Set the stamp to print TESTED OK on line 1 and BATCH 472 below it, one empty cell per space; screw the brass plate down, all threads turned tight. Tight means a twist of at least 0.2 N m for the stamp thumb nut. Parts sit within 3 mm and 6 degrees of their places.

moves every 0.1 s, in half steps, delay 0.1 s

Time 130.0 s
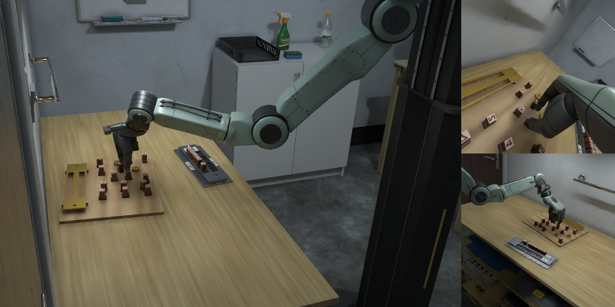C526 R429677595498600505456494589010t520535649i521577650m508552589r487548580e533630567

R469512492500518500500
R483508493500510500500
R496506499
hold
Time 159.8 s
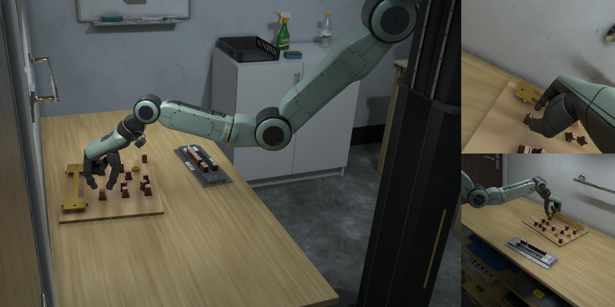C526 R419680566494600500400494493010t520535649i521577650m508553589r487548579e538634570

R500512500
R499504497
hold
R500500500
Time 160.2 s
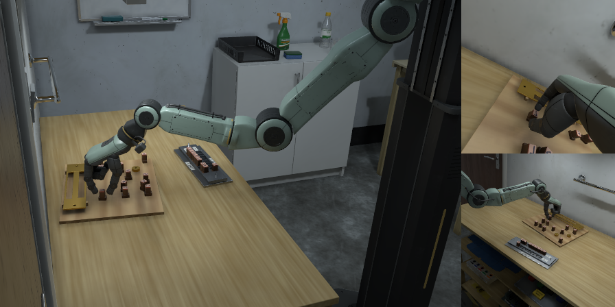C526 R420683566495600500400495494010t520535649i521577650m508553589r487548579e538634569

hold
Rt500502500i500498500
Rt500506500i501495500
Ri501494500
Rt500505500i501494500
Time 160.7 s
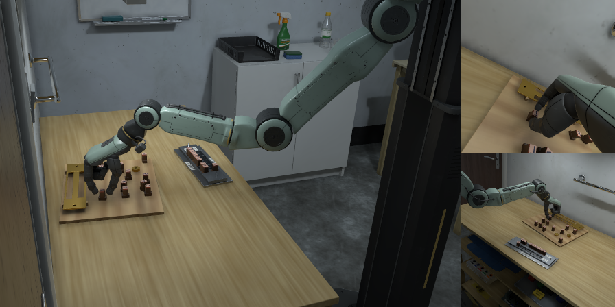C526 R419684566494600500400495494007t520537649i521575650m508553589r487548579e538634570

Rt500505500i500494500
Rt500504499i500496499
Rt501507497i501493497m500499497r500500497
Rt500508497i501493497m500500496r500500496
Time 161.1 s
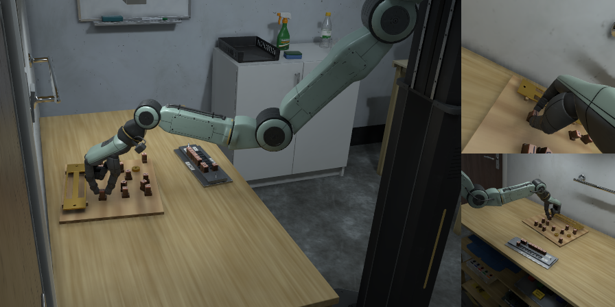C526 R419683566494600500400494494002t520541650i521571651m508553589r487548579e538634570

R500496500t501510497i502491497
R500480500499502502500i501491498m500500496r500500497
R505464503499508502500m500500496r500500497
R523456523500530500500
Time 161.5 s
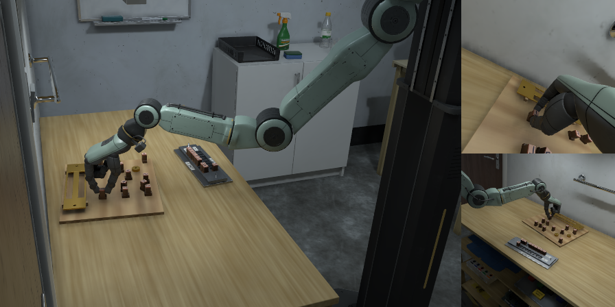C526 R419682566494600500400494494001t519542648i522571650m508553585r487548575e538634570

R542458545501554498500t501509498m500500496r500500497
R555472558501570498500r500501497
R558486565501576498500m500500496r500501497
R560496566501580498500
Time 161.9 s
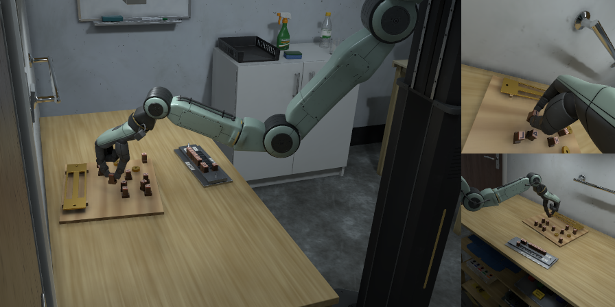C526 R428673574494600502405494530001t519541649i521571651m508553580r487549572e544639568

R560500566501582498500m500501497r500501497
R560500566503584499500
R560502566502584497500
R560506566502584497500m500500499r499502499
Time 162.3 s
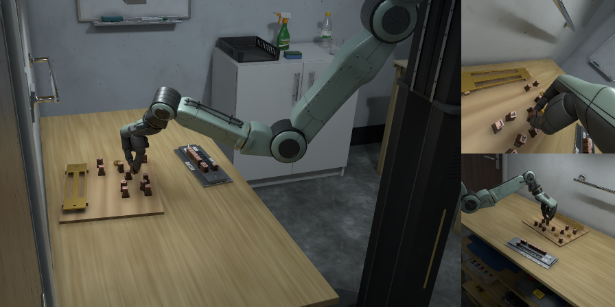C526 R441673589495600504439494579002t519541649i521571651m508554577r487550568e548641566

R560508569502584497500
R561518571502582497500
R562530570501580498500
R544542549501562498500
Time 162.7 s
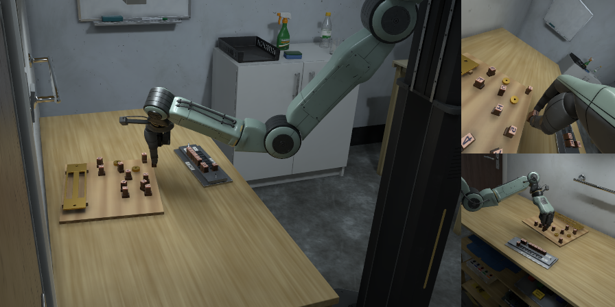C526 R454675604499600506497494600002t519541649i521571651m508554576r486552567e543638569

R522552524501540496500
R507542507501520496500
R502524501
R500512500
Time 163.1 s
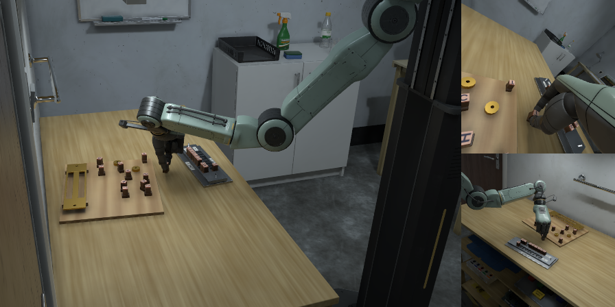C526 R460684611502600506530494595002t519542649i521571651m508554576r486552567e539635571

R500506500
R499502502
hold
hold
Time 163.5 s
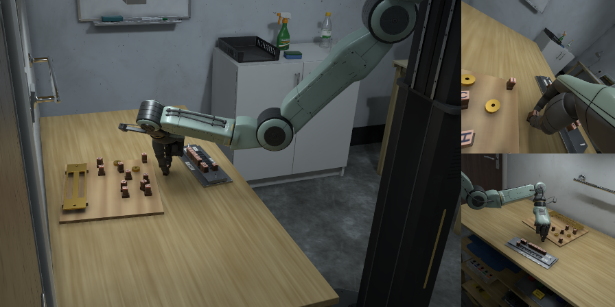C526 R460686611503600506530494595002t519542649i521571651m508554576r486552567e539635571

hold
R501502498t501505499i501495499
Rt500501500i500499500
Rt500499500i500501500
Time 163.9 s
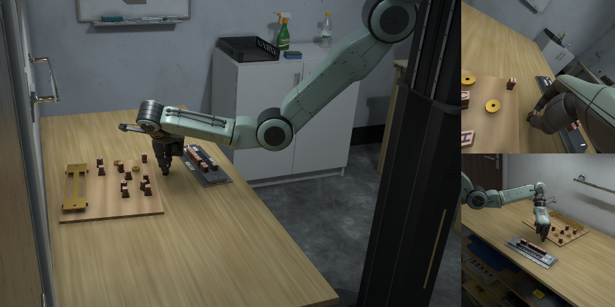C526 R460686611503600506530494595002t519541649i521571651m508554576r486552567e539635571

hold
R500500500t500499500i500501500
Rt500499500i500501500
Rt500495500i499505500
Ri499505499m500499506r500498505
Rm500499505r501496508
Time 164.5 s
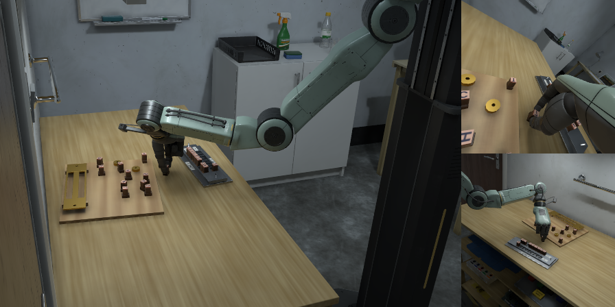C526 R460686611503600506530494595006t519539649i521574651m508554576r486552567e539635571

Rt500499500i500501500m500499509r501497509
Rm500500505r500499507
Ri500499500m500501505r500500505
R500490500m500500503
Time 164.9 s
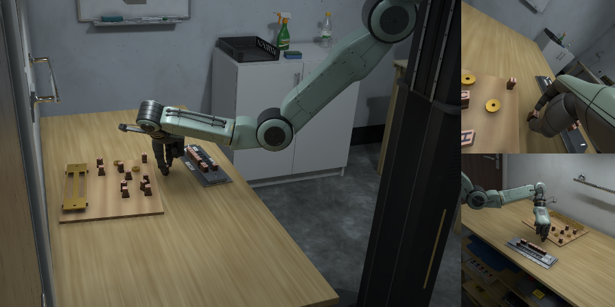C526 R460686611503600506530494595011t519535649i521578651m508552584r487548577e539635571

R500472500m500500503
R500464500502490501500
R500472500502466501500m499500502
R503486499500444500500
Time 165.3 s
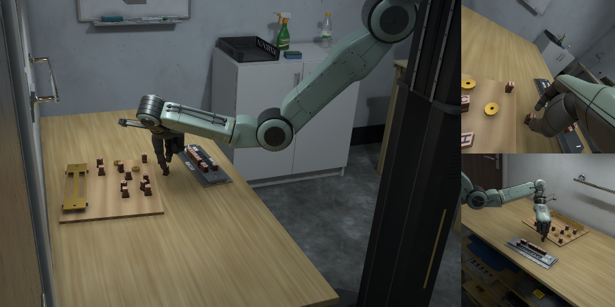C526 R460681611502600506528493596010t519535649i521577650m508553588r487548579e540635571

R503492499503432499500m500500502
R503492499503428499500m500500501
R503494499502428501500
R502494501501428503500
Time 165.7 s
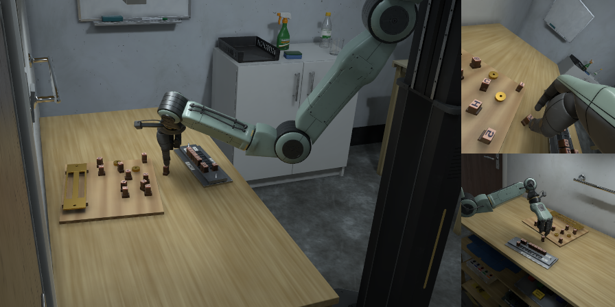C526 R460679611500600508480493598010t519535649i521577650m508552590r487548579e554645571

R502494501501426503500
R502494501501426503500
R500494500501430503500
R500496500501432503500
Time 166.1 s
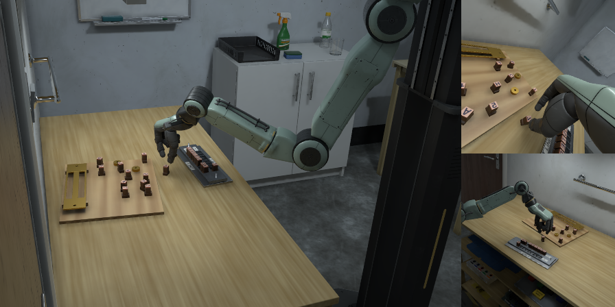C526 R460677611495600507431491572010t519535649i521577650m508552590r487548579e567651574

R500500500499434502500
R499504502499436502500
R501506503498436503500
R501506503498436503500
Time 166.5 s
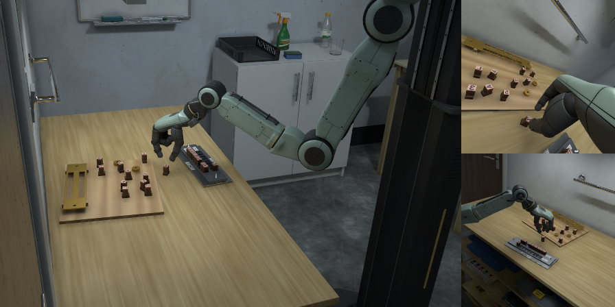C526 R460677611491600504405490530010t519535649i521577650m508552590r487548579e572652578

R499506502499436502500
R499506502497434501500
R501508503497432501500
R499508504497428501500
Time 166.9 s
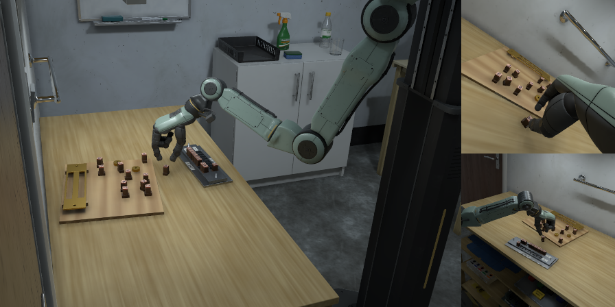C526 R460678611489599499402489481010t519535649i521577650m508552590r487548579e568649585

R501506503497426501500
R499506502497426501500
R499506502497430501500
R498506499497436498500
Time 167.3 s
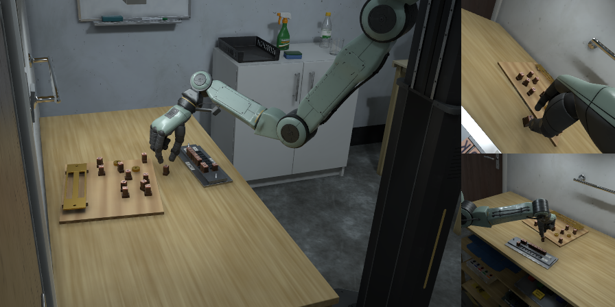C526 R460680611490599493427488433010t519535649i521577650m508552590r487548579e556641596

R498506499498440499500
R500504500498450499500
R500504500498462499500
R500504500500480500500
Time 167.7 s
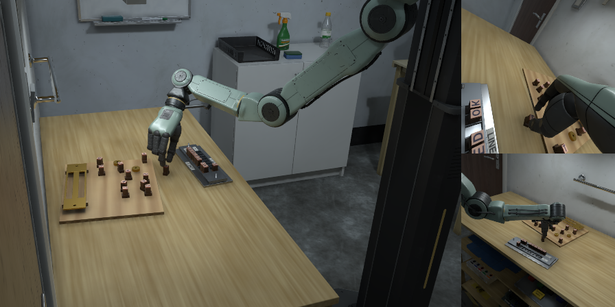C526 R460681611495599488463486408010t519535649i521577650m508552590r487548579e543629604

R500504500500494500500
hold
hold
hold
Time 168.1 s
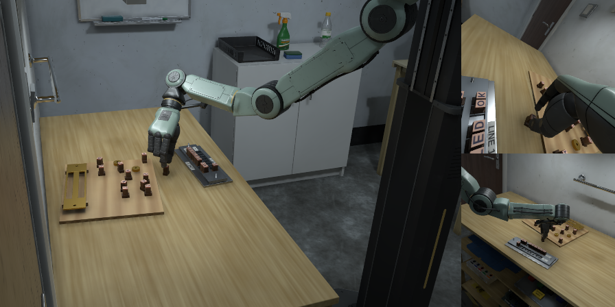C526 R460682611496599487472486405010t519535649i521577650m508552590r487548579e539625605

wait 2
R499512502500502500500
R498522503500504500500
R499520502500504500500
R500510500
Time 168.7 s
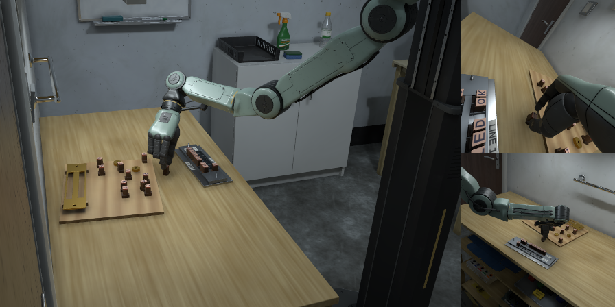C526 R460684612496599487471486405010t519535649i521577650m508552590r487548579e539625606

R500504500
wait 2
Rt500503500i500497500
Rt501507500i501494500
hold
